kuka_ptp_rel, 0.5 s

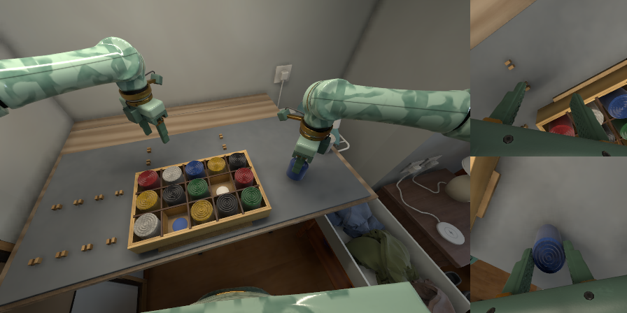R joints 94 50 -96 113 117 -101 38, 433 -223 85, 0 0 -100, 83 -56 0, 41. L joints 102 33 -100 82 128 -102 45, 546 196 131, 0 0 -100, -57 -82 0, 63. Torso joints 368. Base. Camera 133 -7 491, 64 -6 -76, -9 -100 0

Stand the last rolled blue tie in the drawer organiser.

R: PTP_REL {A1 9.05, A2 -10.38, A3 0.12, A4 3.74, A5 10.20, A6 -3.54, A7 15.10}
R: GRIP(35.2)
L: PTP_REL {A1 -0.24, A2 -0.13, A3 -0.01, A4 -0.21, A5 -0.17, A6 0.14, A7 -0.13}
SET_torso({t1 1.4})
